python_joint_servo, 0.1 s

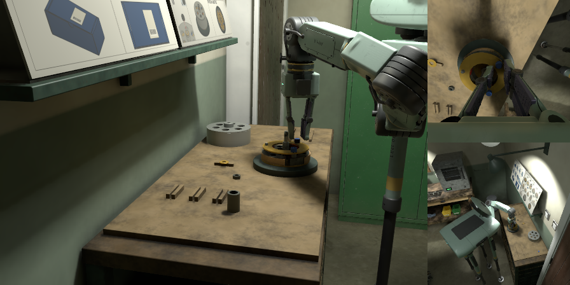R joints -57 108 54 139 51 99 14, 458 -85 956, 0 1 -100, -97 26 0, 21. Torso joints 582. Camera 997 931 1244, -29 -92 -27, -95 30 -1
arm.servo_j([-0.992, 1.880, 0.945, 2.423, 0.895, 1.721, 0.249])
arm.gripper.move(0.021)
torso.move(0.582)

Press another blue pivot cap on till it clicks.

arm.servo_j([-0.992, 1.878, 0.950, 2.427, 0.899, 1.718, 0.248])
